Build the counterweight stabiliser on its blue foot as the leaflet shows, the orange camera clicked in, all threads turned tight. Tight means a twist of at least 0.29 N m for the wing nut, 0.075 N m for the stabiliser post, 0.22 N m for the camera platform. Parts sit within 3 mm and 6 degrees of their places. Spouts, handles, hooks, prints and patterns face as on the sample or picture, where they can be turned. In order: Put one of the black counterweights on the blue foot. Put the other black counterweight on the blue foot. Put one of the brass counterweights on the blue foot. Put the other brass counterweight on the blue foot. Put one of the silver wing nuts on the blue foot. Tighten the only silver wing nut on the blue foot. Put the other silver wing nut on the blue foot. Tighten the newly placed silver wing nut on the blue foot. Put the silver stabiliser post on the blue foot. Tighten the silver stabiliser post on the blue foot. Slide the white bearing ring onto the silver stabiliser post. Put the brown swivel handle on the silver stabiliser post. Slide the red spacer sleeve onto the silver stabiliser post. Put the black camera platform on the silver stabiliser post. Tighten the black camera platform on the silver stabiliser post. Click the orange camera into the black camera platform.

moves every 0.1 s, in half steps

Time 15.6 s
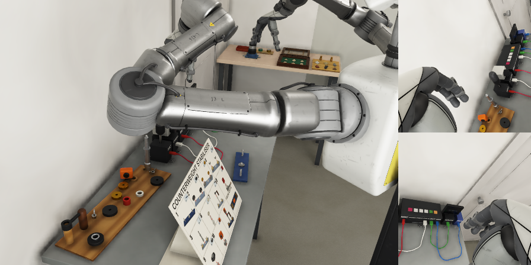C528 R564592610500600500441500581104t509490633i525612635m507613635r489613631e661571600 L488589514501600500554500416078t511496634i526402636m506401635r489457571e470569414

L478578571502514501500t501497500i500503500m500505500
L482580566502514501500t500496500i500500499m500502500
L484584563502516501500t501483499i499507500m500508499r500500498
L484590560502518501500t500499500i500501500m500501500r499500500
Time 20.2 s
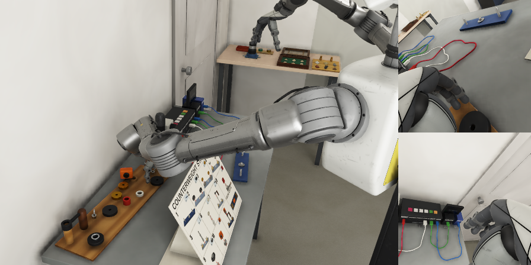C528 R564592610500600500441500581104t509490633i525612635m507613635r489613631e661570600 L463709553500600500434500425070t512492634i526406636m506406635r489457571e482627463

L502508497
L502510497
L501510498
L501508498
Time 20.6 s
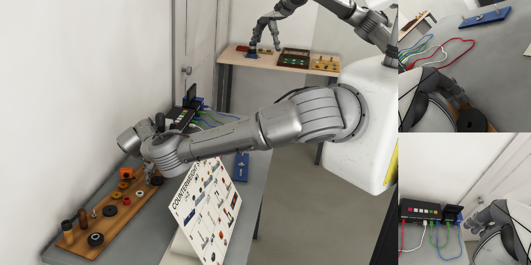C528 R564592610500600500441500581104t509490633i525612635m507613635r489613631e661570600 L463712553500600500434500425070t512492634i526406636m506406635r489457571e483628465

L501508498
L504508498
L502496497
L502496497500500500500
